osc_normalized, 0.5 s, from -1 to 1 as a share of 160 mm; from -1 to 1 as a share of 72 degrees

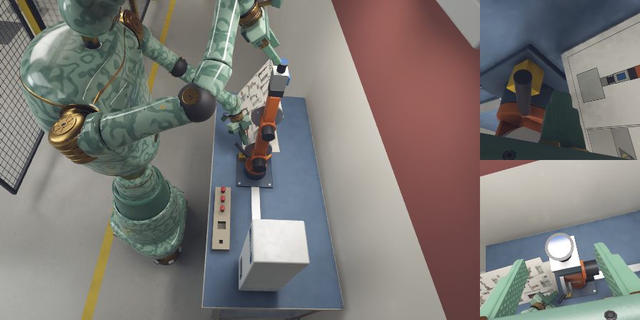R 537 43 665, 66 0 -75, -1 -100 0, 75. L 514 164 75, 39 -44 -80, 75 66 0, 0. Base. Camera 388 -676 1147, 8 56 -82, 100 0 9

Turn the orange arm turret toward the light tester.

[0.000, 0.000, 0.000, 0.000, 0.000, 0.000, -0.36, -0.226, -0.180, -0.079, 0.007, 0.002, -0.022, 1.00, 0.000, 0.000, 0.000]
